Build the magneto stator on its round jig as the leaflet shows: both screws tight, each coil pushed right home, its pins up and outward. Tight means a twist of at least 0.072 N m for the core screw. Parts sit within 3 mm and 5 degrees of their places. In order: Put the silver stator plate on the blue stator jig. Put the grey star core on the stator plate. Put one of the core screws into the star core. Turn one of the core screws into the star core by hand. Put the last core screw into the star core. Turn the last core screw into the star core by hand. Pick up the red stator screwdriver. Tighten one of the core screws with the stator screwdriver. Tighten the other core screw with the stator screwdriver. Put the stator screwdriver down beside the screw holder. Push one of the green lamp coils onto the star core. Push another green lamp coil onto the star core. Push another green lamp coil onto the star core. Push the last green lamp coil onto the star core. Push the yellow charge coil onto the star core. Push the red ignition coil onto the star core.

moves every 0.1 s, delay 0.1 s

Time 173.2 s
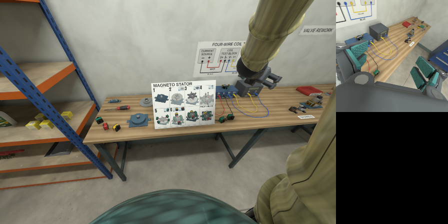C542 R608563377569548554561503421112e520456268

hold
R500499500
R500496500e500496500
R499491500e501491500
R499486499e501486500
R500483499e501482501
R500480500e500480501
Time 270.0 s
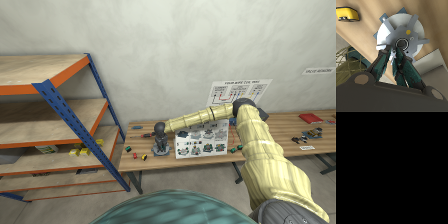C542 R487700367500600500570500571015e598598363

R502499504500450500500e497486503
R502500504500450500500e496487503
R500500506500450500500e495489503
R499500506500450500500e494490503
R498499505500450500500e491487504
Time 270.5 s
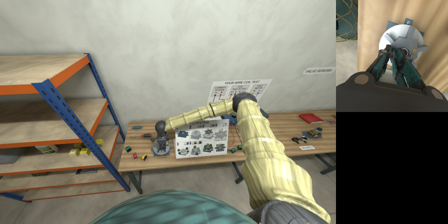C542 R487700370500600500484500599015e596591365

R497499504500450500500e490489504
R497499503500450500500e493490503
R496500503500450500500
R495500503500449500500e489490504
R495500501500448499500e489491504
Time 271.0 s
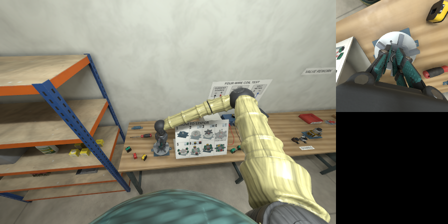C542 R486700372500600500410500544015e592586367

R495499501500448500500e491492503
R495500499500448500500e491491503
R495499498500448500500e489490504
R495499497500447500500e488490503
R496500497500455500500e493492502
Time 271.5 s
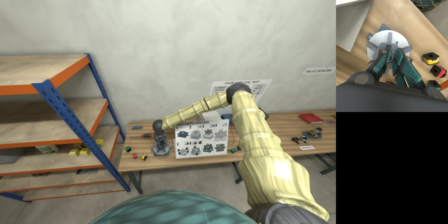C542 R483699372500600500414500450015e586580369

R497500498500470500500e495496502
R499501499500485500500
R500500500500494500500
hold
hold
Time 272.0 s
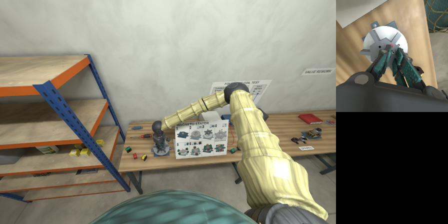C542 R482701371500600500440500420015e584579370

hold
R499498500500501500485
R500499500500504500500
R501500502500522500500
R503500502500542500500e507507497
R504500502500551500500
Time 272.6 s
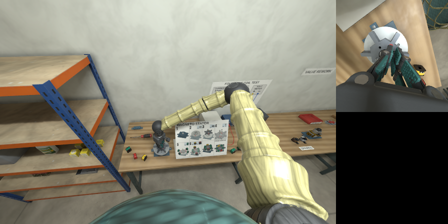C542 R483701372500600500429500429007e584579369

R505500502500552500500e510510496
R505500501500552500500e512511496
R505500500500553500500e512511496
R505499499500552500500e510510496
R505499498500551500500e510510496
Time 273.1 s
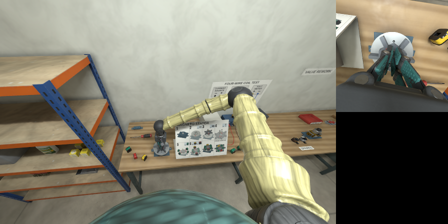C542 R485701372500600500402500520007e590585368

R504499497500550500500e509510496
R504499496500550500500e509511496
R503499495500550500500e508511496
R502499494500550500500e507511496
R501499494500550500500e506512496
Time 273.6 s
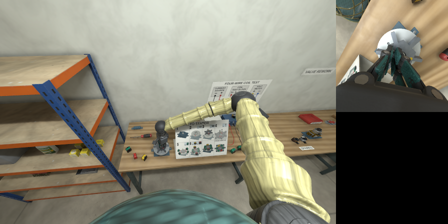C542 R487701371500600500459499591007e595590365

R500499494500550500500e505511497
R499499494500550500500e504513496
R498499494499550500500e503513497
R497499494499550500500e503513497
R496499494500549500500e503514496
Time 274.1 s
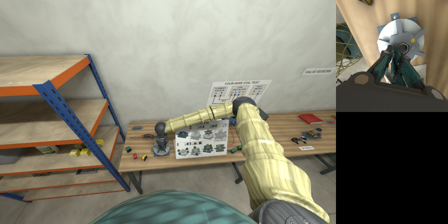C542 R487701368500600501551499586007e598597364

R495499495500550500500e502515496
R495499496500551501500e501513497
R494499497500551501500e501515496
R494499498500552500500e501516496
R494499499500552501500e500516496
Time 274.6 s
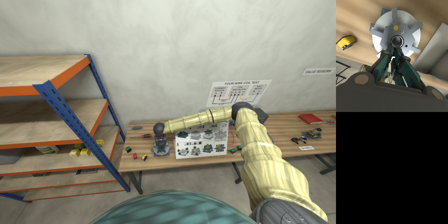C542 R485701367500600501600500508007e598605362

R494499500500553501500e500515496
R494499501500553501500e500516496
R495499501500548501500e500514496
R496499501500534501500e500510497
R497499500500519501510e500506498
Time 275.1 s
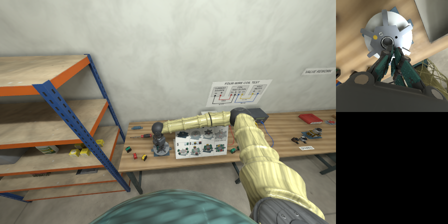C542 R483701368500600500563500423007e598613360

R497499499500508500507
hold
hold
R501500499500493501500
R502498497500474500500
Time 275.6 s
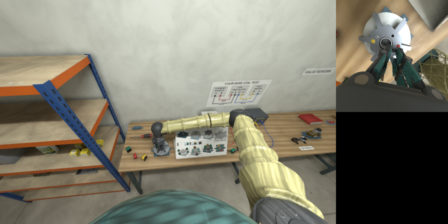C542 R482701368501600500549500413014e598615360

R503498496500456500500e500487503
R503498497500448500500e501486503
R505500498500447500500
R506499499500448500500
R505499499499448500500e500486503
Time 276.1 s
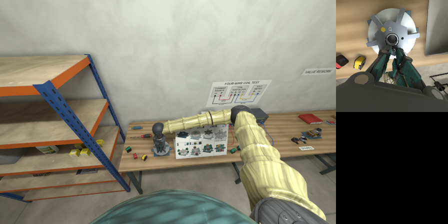C542 R484700367500600501596500471014e599608361

R505499501500449499500e500488502
R505500502500449500500e499486503
R504499503500449500500e499485503
R504500503500450500500e499487502
R503499504500450500500e498485503
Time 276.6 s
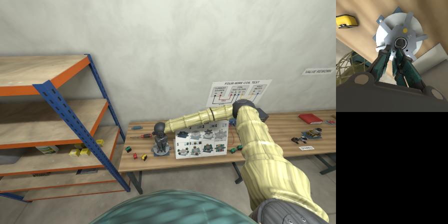C542 R486700367500600501578500562014e599600363

R502500504500450499500e496487503
R501499505500450499500e495488503
R500500504499450500500e495488503
R499500505499450500500e493487504
R498500505500450500500e492488504
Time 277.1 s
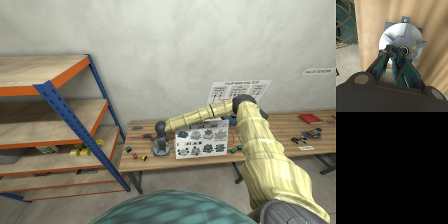C542 R488700370500600500495500600014e597593365

R498499504500450500500e492487504
R497499503500450500500e492489503
R496500503500449500500
R495499503500449500500e489490504
R495500502500448500500e490491503
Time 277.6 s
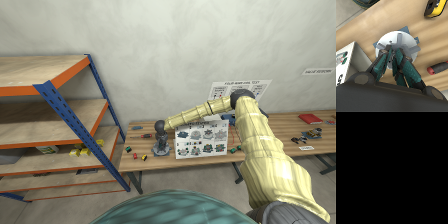C542 R486700372500600500416500554014e592586367

R495499501500448500500e490491503
R495499500500447500500e489490503
R495501498500447500500e489491503
R495499498500448500500e490490503
R496500497500455500500e491493503
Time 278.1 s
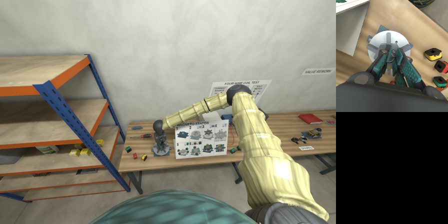C542 R483700372500600500413500451014e586580369

R497500497500469500500e494496502
R498500498500483500500
R500500500500493500500
R500500500
hold
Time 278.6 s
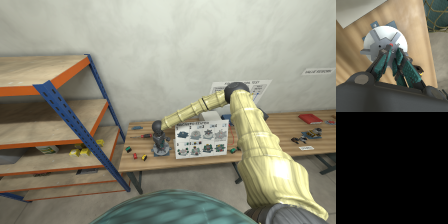C542 R482701371500600500440500420014e584579369

hold
hold
R500500500
R500502500
hold
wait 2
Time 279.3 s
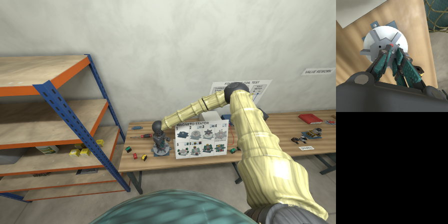C542 R482701371500600500439500420014e584579369

R500501500500500500485
R500502500500503500500
R501502501500522500500
R503502502500542500500e507509497
R504501502500551500500
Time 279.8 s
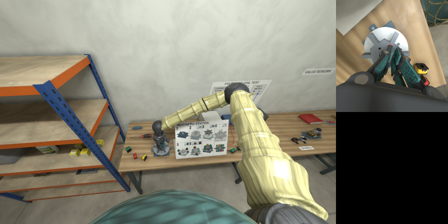C542 R483701372500600500423500436007e584580369

R505501501500553500500e509511497
R505501500500553500500e511513496
R505501499500553500500e511513496
R505501498500552500500e510512496
R504501497500551500500e509512496
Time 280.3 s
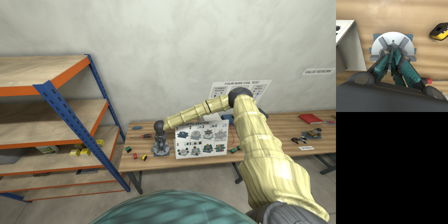C542 R485701372500600500404500529007e590585368

R504501496500551500500e509512496
R503501496500550500500e508512496
R503501495500550500500e508512496
R502501494500550500500e507513496
R501501494499550500500e507513496
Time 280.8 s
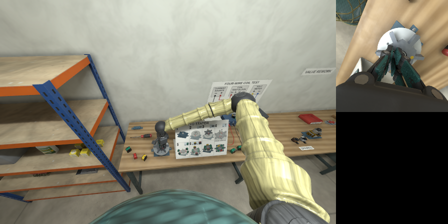C542 R487701371500600501468499595007e595591365

R500501494499550500500e505513496
R499501494500550500500e505514496
R498501494500550500500e503514497
R497501494499551500500e503515496
R496501495499550500500e502516496
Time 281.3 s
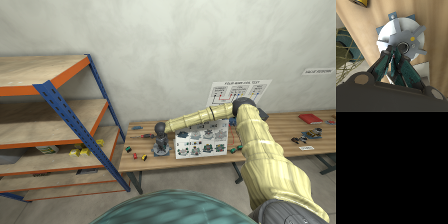C542 R487701368500600501558499582007e598598364

R495501496500550500500e501515496
R494501496500551501500e501514497
R494501497500551501500e501516496
R494501498499552501500e500517496
R494501499499553501500e500518495
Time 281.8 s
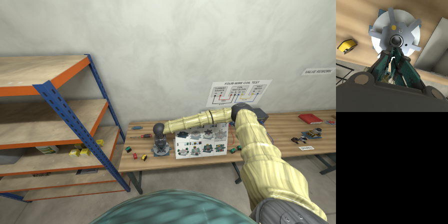C542 R485701367500600501600500500007e598606362

R494501500500553501500e500518495
R494501501500552501500e500517495
R495501502500547501500e500517495
R496501501500535501500e500512496
R497501500500520501510
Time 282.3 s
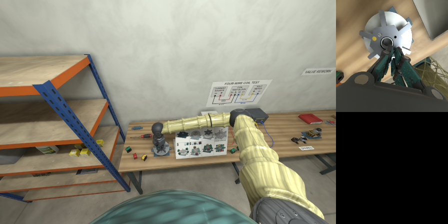C542 R482701368501600500559500419007e598614360

R498501499500508501507
R498501499
R499500500500500500500
R500500500500494500500
R501499498500474500500
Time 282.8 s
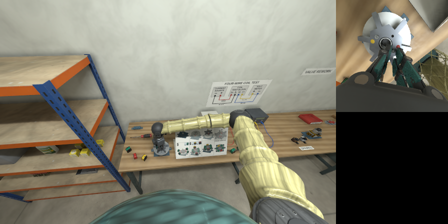C542 R482702368500600500550500413014e598616359

R503497496500456500500e501488503
R504498496500449500500
R505499498500448500500
R505500499500448500500e500484504
R505499500500448500500e501486502
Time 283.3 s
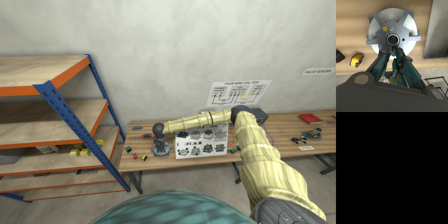C542 R484701367500600501598500480014e599609361

R505500500500448499500e500486503
R505499502500448499500e499485503
R504500502499449500500e499485503
R504499504499449500500e499485503
R503500504500450500500e498486503
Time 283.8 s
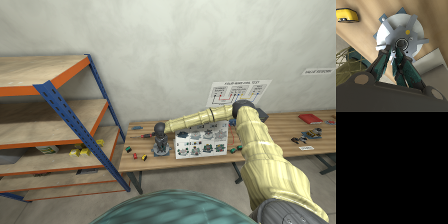C542 R487701367500600500572500570014e599601363

R502500504500451500500e497487503
R501499505500451500500e496487503
R501500505500450500500e494486504
R499500504500450500500e493487504
R498499504500450500500e492488504
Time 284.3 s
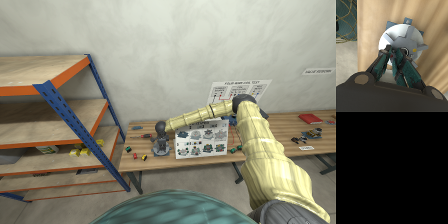C542 R488701370500600500486500599014e597593365

R497499504500450500500e492489503
R497500504500450500500e491489504
R497500504500449500500e490490503
R495499503500448500500e490489504
R495499501500448499500e489490504
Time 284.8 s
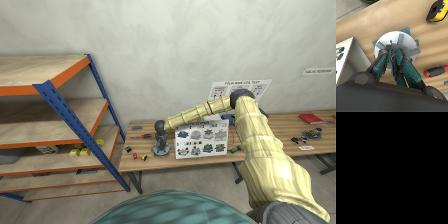C542 R486701372500600500411500545014e592587367

R495500500500448499500e488491504
R494499500500448500500e489490503
R495500498500448500500e490491503
R495500498500448500500e490491503
R496500498500457500500e492493502
